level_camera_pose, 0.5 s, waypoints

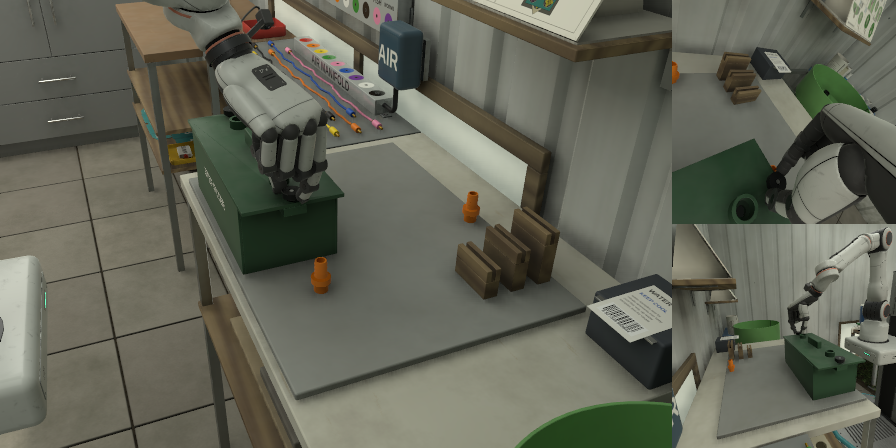R -62 451 840, 1 100 0, 80 -1 -61, 11, tips 22 43 177, 22 86 178, 9 64 89, -14 61 79, -31 59 72. Base. Camera 612, 0 52 85, 100 0 0
R484613460501600500580499439011t500500500i500500500m500500500r500500500l500500500 B500500500

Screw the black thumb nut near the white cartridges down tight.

R484612460501600500579499438015t501497499i500504500m500500501l501499501
